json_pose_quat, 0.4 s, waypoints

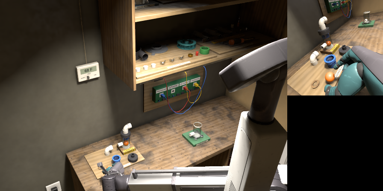R 443 608 72, 64 46 -61, 58 -81 0, 23, tips 15 18 122, 15 77 123, 6 36 87, -9 31 78, -18 32 70. Base. Camera -612 549 1160, 84 -10 -53, -11 -99 0
{"arm": {"position": [0.443, 0.608, 0.072], "rotation": [0.137, -0.855, -0.273, -0.420], "gripper": 0.023, "thumb": [0.015, 0.018, 0.122], "index": [0.015, 0.077, 0.123], "middle": [0.006, 0.036, 0.087], "ring": [-0.009, 0.031, 0.078], "little": [-0.018, 0.032, 0.070]}, "base": [0.000, 0.000, 0.000]}

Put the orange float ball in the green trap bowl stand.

{"arm": {"position": [0.459, 0.598, 0.060], "thumb": [0.014, 0.018, 0.122], "middle": [0.007, 0.036, 0.087], "ring": [-0.009, 0.031, 0.077], "little": [-0.017, 0.032, 0.070]}}
